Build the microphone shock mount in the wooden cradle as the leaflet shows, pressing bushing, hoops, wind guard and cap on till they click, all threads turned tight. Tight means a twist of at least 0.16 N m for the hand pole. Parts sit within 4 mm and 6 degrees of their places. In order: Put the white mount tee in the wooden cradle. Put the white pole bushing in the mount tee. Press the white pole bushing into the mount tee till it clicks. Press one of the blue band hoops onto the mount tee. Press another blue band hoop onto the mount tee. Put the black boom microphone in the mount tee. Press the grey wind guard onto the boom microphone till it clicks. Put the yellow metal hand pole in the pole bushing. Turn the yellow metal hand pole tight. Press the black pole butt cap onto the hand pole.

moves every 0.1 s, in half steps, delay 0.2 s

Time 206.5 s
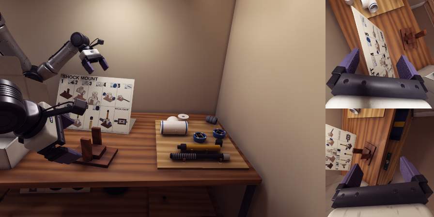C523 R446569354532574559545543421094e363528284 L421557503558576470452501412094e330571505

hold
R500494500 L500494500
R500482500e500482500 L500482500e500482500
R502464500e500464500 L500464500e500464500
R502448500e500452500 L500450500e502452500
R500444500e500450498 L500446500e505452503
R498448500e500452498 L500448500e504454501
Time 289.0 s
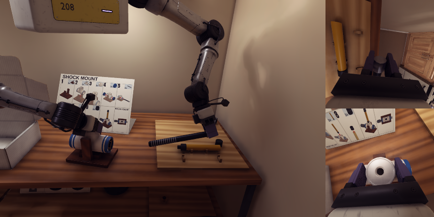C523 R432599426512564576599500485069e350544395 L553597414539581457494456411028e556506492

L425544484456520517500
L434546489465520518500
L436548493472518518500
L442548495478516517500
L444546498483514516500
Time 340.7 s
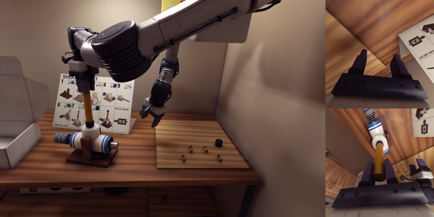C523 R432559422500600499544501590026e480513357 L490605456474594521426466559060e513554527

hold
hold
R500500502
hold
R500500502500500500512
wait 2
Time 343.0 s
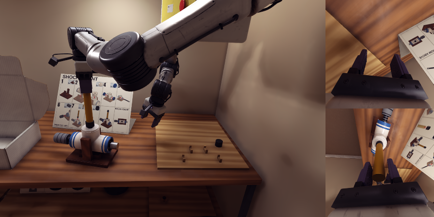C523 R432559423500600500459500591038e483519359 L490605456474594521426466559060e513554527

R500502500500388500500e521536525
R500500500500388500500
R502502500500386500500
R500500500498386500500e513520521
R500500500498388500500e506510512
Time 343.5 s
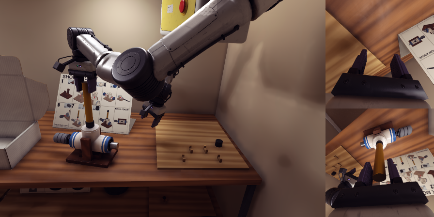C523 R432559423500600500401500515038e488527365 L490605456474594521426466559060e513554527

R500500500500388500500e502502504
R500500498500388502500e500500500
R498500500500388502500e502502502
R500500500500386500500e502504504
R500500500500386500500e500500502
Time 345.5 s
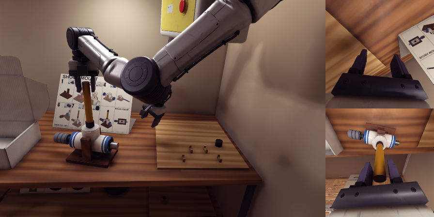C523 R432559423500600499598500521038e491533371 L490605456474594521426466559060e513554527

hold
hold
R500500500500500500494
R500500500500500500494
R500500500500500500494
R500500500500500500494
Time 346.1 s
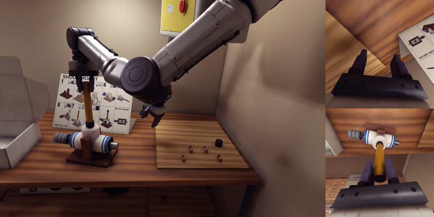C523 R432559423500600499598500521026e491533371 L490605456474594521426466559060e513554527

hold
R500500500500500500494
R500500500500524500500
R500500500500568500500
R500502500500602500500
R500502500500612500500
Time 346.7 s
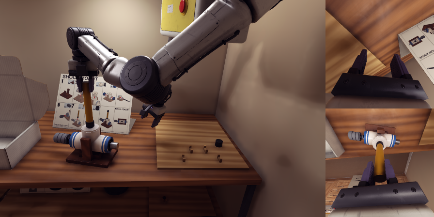C523 R432559423500600499600500510026e491532370 L490605456474594521426466559060e513554527

R500502500500614500500
R500502500500614500500
R500502500500614500500
R500502500500614500500
R498502500500614500500
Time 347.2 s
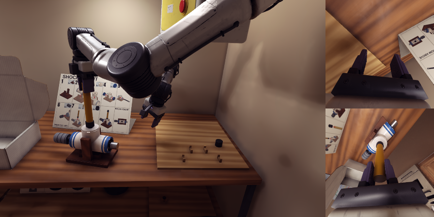C523 R432559423500600499563500422026e486524362 L490605456474594521426466559060e513554527

R498502500500614500500
R498502500500614500500
R500502500500616500500e496492496
R500502500500616500500
R500502502500614500500e502504502
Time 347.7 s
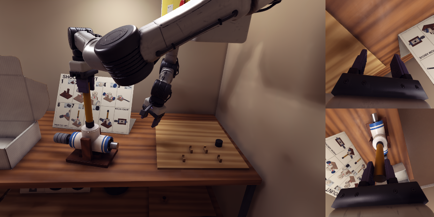C523 R432559422500600499468499405026e481515358 L490605456474594521426466559060e513554527

R500502500500614500500e502506504
R500502502500614500500e504508504
R500502502500616500500e500500500
R500502500500616500500e500500500
R500502500500614500500e500500500
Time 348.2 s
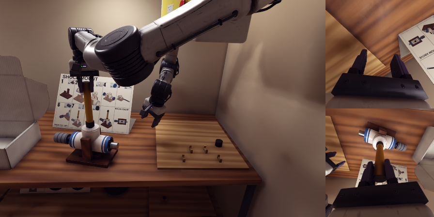C523 R432559423500600499403500477026e481516358 L490605456474594521426466559060e513554527

R500502500500614500500e500500500
R500502500500614500500e502506502
R500502500500614500500e500500500
R500502502500616500500e502502500
R500502500500616500500e498496498
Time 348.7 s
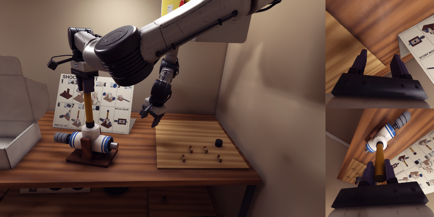C523 R432559422500600499429501570026e481516358 L490605456474594521426466559060e513554527

R502502500500614500500e502504500
R502502500500614500500e500498498
R502502500500614500500
R500502500500616500500
R500502500500590500500e490480494
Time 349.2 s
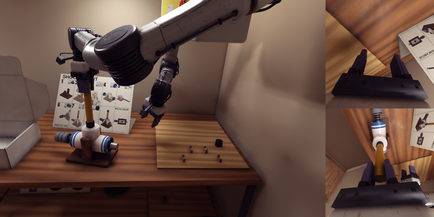C523 R432559423500600499522501598026e481515358 L490605456474594521426466559060e513554527

R502502500500548500500
hold
hold
hold
R500502500500498500512
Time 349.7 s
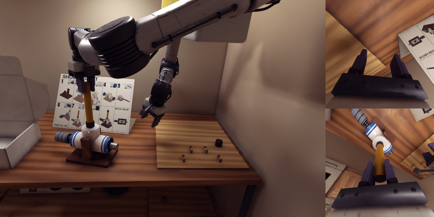C523 R432559423500600500568501574026e479511356 L490605456474594521426466559060e513554527

hold
hold
R502500500
hold
hold
R498500500500476500500
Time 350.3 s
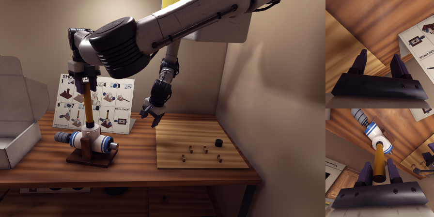C523 R432560423500600500567500574038e479511356 L490605456474594521426466559060e513554527

R498500500500434500500
R500500500500400500500e512528510
R502500500500386500500
R502500500500386500500
R500500500500386500500e515532517
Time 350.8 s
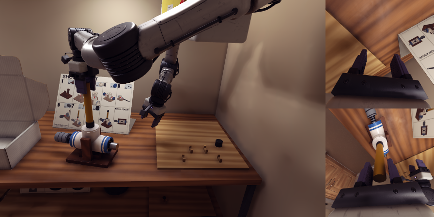C523 R432559423500600500524500597038e480514357 L490605456474594521426466559060e513554527

R500500502500386500500
R500502502498386500500
R500500500498386500500e519534523
R500500498500384502500
R500500500500384502500
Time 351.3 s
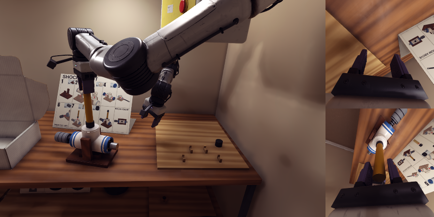C523 R432559423500600499430501572038e484522361 L490605456474594521426466559060e513554527

R500500500500386500500e521532531
R500502500500386500500e515522523
R500502500500386500500
R498500500498386500500e504504508
R500500502500386500500e498498500
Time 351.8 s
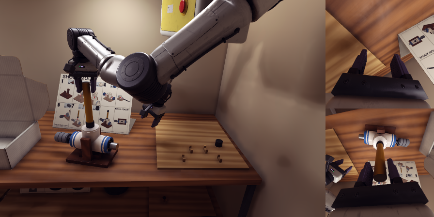C523 R432560423500600500402500479038e490530367 L490605456474594521426466559060e513554527

R500500500500386500500e498496496
R500500498500386500500e502502500
R500500500500386500500e500502502
R500500500500384500500e498500498
R500500500500384500500e498498498
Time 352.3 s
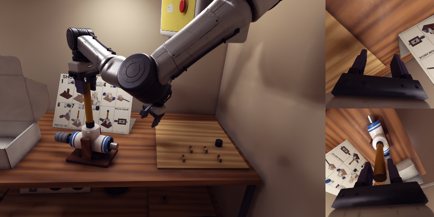C523 R432559423500600500466500406038e490531368 L490605456474594521426466559060e513554527

R500500500500386500500e502500502
R500500500500386500500e502500502
R500500500500386500500e500498498
R500500500500386500500e498500498
R500500500500386500500e500502502
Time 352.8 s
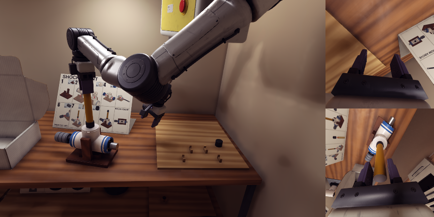C523 R432559423500600500562500422038e490531368 L490605456474594521426466559060e513554527

R500500500500384500500e500502502
R500500500500384500500
R500500500500410500500
R502500502500454500500
hold
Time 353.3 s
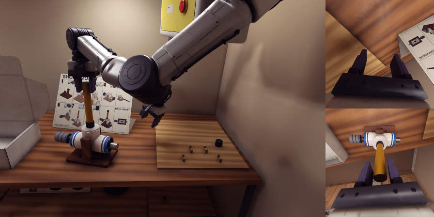C523 R432560422500600500599500510038e491532369 L490605456474594521426466559060e513554527

hold
R500500500500500500494
hold
hold
hold
R500500500500500500494
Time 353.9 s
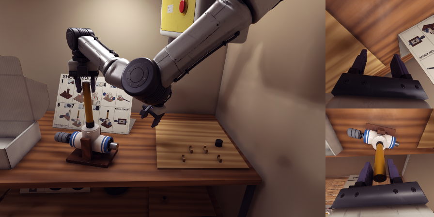C523 R432559423500600500598500522037e492533371 L490605456474594521426466559060e513554527

hold
R500500500500500500494
hold
hold
hold
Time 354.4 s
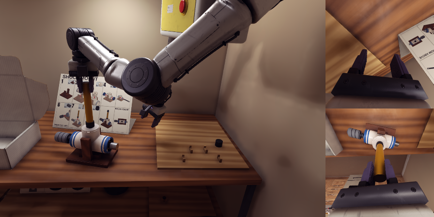C523 R432559423500600500598500522026e492533371 L490605456474594521426466559060e513554527

R500500500500524500494
R500500500500568500500
R500500500500602500500
R500500500500612500500
R500500500500614500500
R500500500500614500500
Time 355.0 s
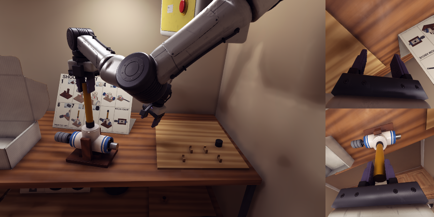C523 R432559423500600500596500472025e490530367 L490605456474594521426466559060e513554527

R500502500500614500500
R500502500500614500500
R500502500500614500500
R500502500500614502500
R500502500500614502500
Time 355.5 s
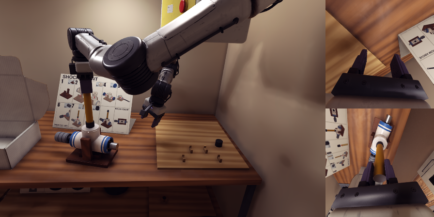C523 R432559423501600500528500404025e484521361 L490605456474594521426466559060e513554527

R498502500500616500500e492484494
R498502500500616500500e498496500
R500502502500614500500e504506504
R500502502500614500500e500500500
R500502502500614500500e502504500
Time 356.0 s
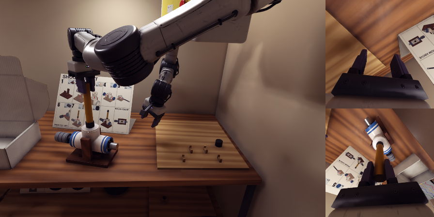C523 R432560422500600499433500425025e481516358 L490605456474594521426466559060e513554527

R500502500500616500500e498498498
R500502500500614500500e502502500
R500502500500614500500e502502500
R500502502500614500500e502504502
R500502502500616500500e500500500
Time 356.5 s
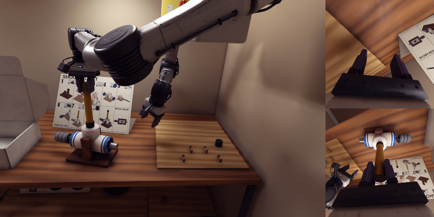C523 R432560422500600499401500516025e481515358 L490605456474594521426466559060e513554527

R502502500500616498500e502502500
R502502500500616498500e502500498
R502502500500614498500e500500500
R502502500500614498500e502506502
R502502500500614498500e500500500
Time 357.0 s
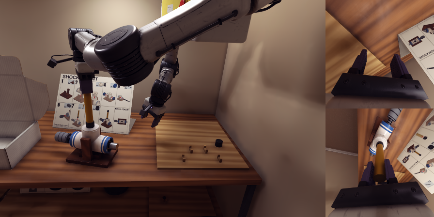C523 R432560423499600499462501592025e481516358 L490605456474594521426466559060e513554527

R502502500500614498500
R500502500500614498500e488474492
R500502500500590498500
R502502500500548500500
hold
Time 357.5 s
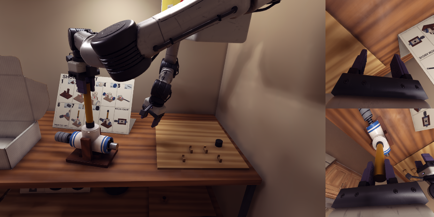C523 R432560423500600500557501582025e480513357 L490605456474594521426466559060e513554527

hold
hold
R500500500500500498512
hold
R502500500500498500500
hold
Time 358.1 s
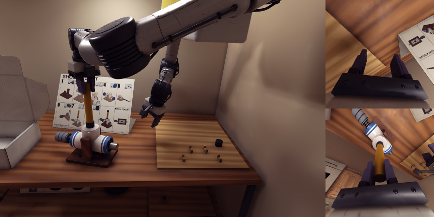C523 R432560423500600500567500574025e479511356 L490605456474594521426466559060e513554527

hold
hold
R498500500500476500500
R500500500500436500500
R500500500500404500500e514528511
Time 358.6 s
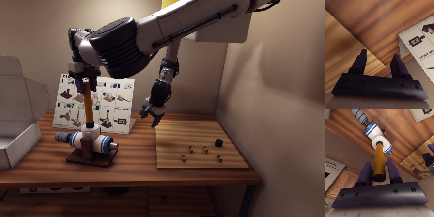C523 R432560423500600500566501575037e479511356 L490605456474594521426466559060e513554527

R500500500500390500500
R500502500500388500500
R500500500500390500500e515532517
R500500500500390500500
R500500502500390500500
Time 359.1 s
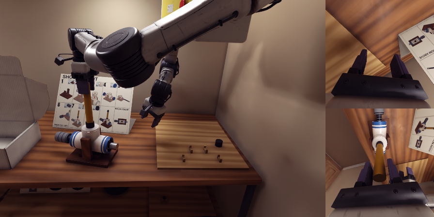C523 R432560422500600500495500600037e482517358 L490605456474594521426466559060e513554527

R500500500498388500500e519532521
R500500500498388500500
R502502500500388500500
R500500500500390502500e521534527
R500500500500390502500
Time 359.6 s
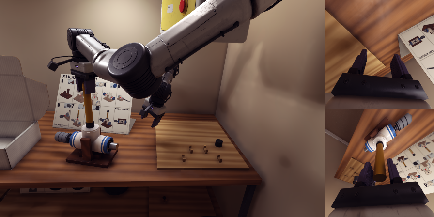C523 R432560423500600499414501551037e487525363 L490605456474594521426466559060e513554527

R500500502500390500500e509514516
R500500500500390500500e500498502
R498502498498390500500e496494496
R500502500500388500500e502502502
R500500500500388500500e502504504
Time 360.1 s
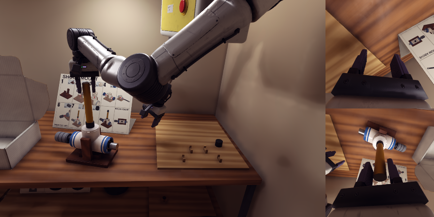C523 R432560423500600500409500458037e490530368 L490605456474594521426466559060e513554527

R500498500500388500500e500500500
R500500500500390500500e498498498
R500500500500390500500e500500500
R500500500500390500500e500500500
R500500500500388500500e498498498
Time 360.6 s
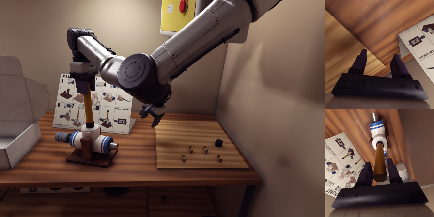C523 R432560423500600499485499401037e490531368 L490605456474594521426466559060e513554527

R500500500500388500500e498498498
R500500500500388500500e500500500
R500500500500390502500e500500500
R500500500500390502500e502502502
R500500500500390500500e504506504
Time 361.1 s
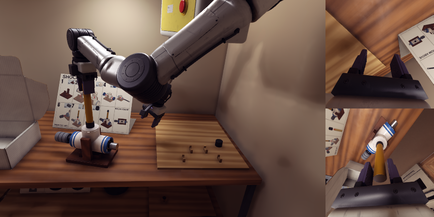C523 R432560423500600499574499433037e490530368 L490605456474594521426466559060e513554527

R500500500500412500500
R500500500500454500500
R502500500500486500500
hold
R500500500500500500494
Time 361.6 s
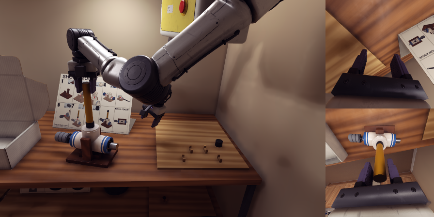C523 R432560423500600499600500505037e491532369 L490605456474594521426466559060e513554527

hold
hold
R500500500500502500494
R500500500500502500494
R500500500500500500494
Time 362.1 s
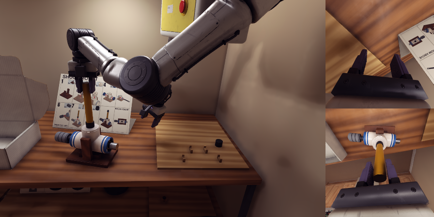C523 R432560423500600499600500505028e491532369 L490605456474594521426466559060e513554527

R500500500500500500494
hold
R500500500500524500494
R500500500500564500500
R500500500500596500500
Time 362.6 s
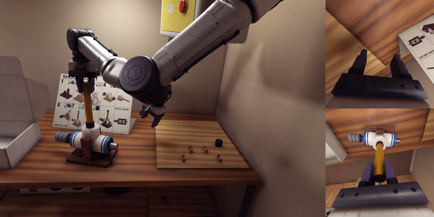C523 R432560423500600499600500504026e491532369 L490605456474594521426466559060e513554527

R500500500500610500500
R500500500500612500500
R500500500500610500500
R500500500500610500500
R500500500500612500500
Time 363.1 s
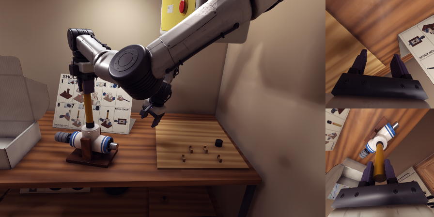C523 R432560423500600500568500426026e487526363 L490605456474594521426466559060e513554527

R500500500500612500500
R500500500500610500500
R500500500500610500500e490480494
R500500500500612500500e498494500
R500500502500612500500e500500502
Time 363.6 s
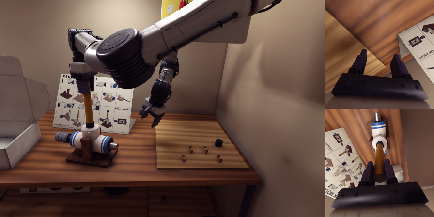C523 R432560422500600500477500403025e482517358 L490605456474594521426466559060e513554527

R500500502500612500500e498498500
R500500500500610500500e498498500
R500500500500610500500e500500500
R500500500500612500500e500500500
R500500500500612500500e500500500
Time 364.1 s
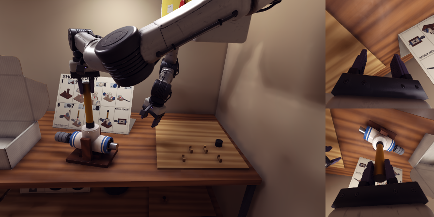C523 R432560423500600499406500465025e481516358 L490605456474594521426466559060e513554527

R500500500500612500500e500500500
R500500500500610500500e500500500
R500500500500610500500e502504502
R500500500500612498500e500500500
R500500500500612498500e500502502
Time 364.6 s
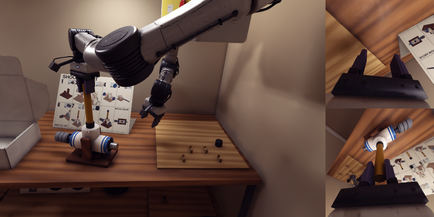C523 R432560423500600499419500558025e481516358 L490605456474594521426466559060e513554527

R502500500500612498500e498496498
R502500500500610500500e500502500
R500500500500612498500e498496500
R500500500500612498500
R500500500500614500500
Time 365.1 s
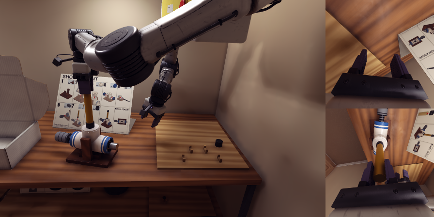C523 R432560422499600499502501600026e481516358 L490605456474594521426466559060e513554527

R500502500500590500500e490480492
R502502500500548500500
hold
hold
hold
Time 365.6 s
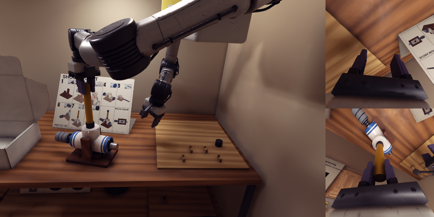C523 R432560423500600500566501575026e479512356 L490605456474594521426466559060e513554527

R500502500500500500512
hold
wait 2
R500500500
hold
R500498500500478500500
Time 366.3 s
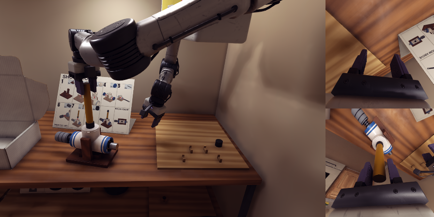C523 R432560423500600500566501575037e479512356 L490605456474594521426466559060e513554527

R500500500500438500500
R500500500500404500500
R500500500500392500500e516530513
R500500500500392500500
R500502502500392500500
